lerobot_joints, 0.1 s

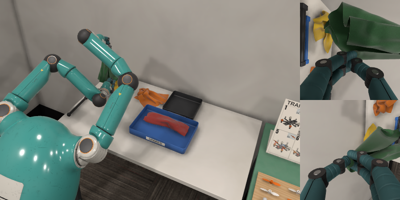R joints 153 43 -71 80 70 -95 -112, 625 2 383, 79 -1 -62, -62 2 -79, 0, tips 0 -6 146, 12 3 147, -12 4 148. L joints 148 28 -104 105 -136 103 124, 606 -24 179, 94 26 -20, 19 6 98, 0, tips 0 -7 142, 12 4 144, -12 4 144. Torso joints 316. Base. Camera -546 -745 1163, 71 29 -64, 42 -91 5
{"right_j1.pos": 152.5, "right_j2.pos": 42.7, "right_j3.pos": -70.5, "right_j4.pos": 80.0, "right_j5.pos": 70.2, "right_j6.pos": -94.9, "right_j7.pos": -111.7, "right_grip.pos": 0, "right_thumb_x.pos": 0.0, "right_thumb_y.pos": -6.3, "right_thumb_z.pos": 145.7, "right_index_x.pos": 11.5, "right_index_y.pos": 3.2, "right_index_z.pos": 147.0, "right_middle_x.pos": -11.5, "right_middle_y.pos": 4.0, "right_middle_z.pos": 147.8, "left_j1.pos": 147.7, "left_j2.pos": 28.0, "left_j3.pos": -104.0, "left_j4.pos": 104.5, "left_j5.pos": -136.3, "left_j6.pos": 103.4, "left_j7.pos": 123.9, "left_grip.pos": 0, "left_thumb_x.pos": 0.0, "left_thumb_y.pos": -6.8, "left_thumb_z.pos": 141.7, "left_index_x.pos": 11.5, "left_index_y.pos": 4.4, "left_index_z.pos": 144.1, "left_middle_x.pos": -11.5, "left_middle_y.pos": 3.7, "left_middle_z.pos": 144.0, "t1.pos": 316.1, "forward.pos": 0.0, "left.pos": 0.0, "turn_left.pos": 0.0}

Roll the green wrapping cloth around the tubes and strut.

{"right_j1.pos": 152.6, "right_j2.pos": 42.7, "right_j3.pos": -70.5, "right_j4.pos": 80.0, "right_j5.pos": 70.2, "right_j6.pos": -94.9, "right_j7.pos": -111.6, "right_grip.pos": 0, "right_thumb_x.pos": 0.0, "right_thumb_y.pos": 20.7, "right_thumb_z.pos": 129.0, "right_index_x.pos": 11.5, "right_index_y.pos": -17.8, "right_index_z.pos": 135.4, "right_middle_x.pos": -11.5, "right_middle_y.pos": -20.1, "right_middle_z.pos": 134.8, "left_j1.pos": 147.7, "left_j2.pos": 28.0, "left_j3.pos": -104.0, "left_j4.pos": 104.6, "left_j5.pos": -136.2, "left_j6.pos": 103.4, "left_j7.pos": 123.9, "left_grip.pos": 0, "left_thumb_x.pos": 0.0, "left_thumb_y.pos": -22.5, "left_thumb_z.pos": 130.3, "left_index_x.pos": 11.5, "left_index_y.pos": 19.0, "left_index_z.pos": 135.5, "left_middle_x.pos": -11.5, "left_middle_y.pos": 17.9, "left_middle_z.pos": 135.8, "t1.pos": 316.1, "forward.pos": 0.0, "left.pos": -0.2, "turn_left.pos": 0.0}
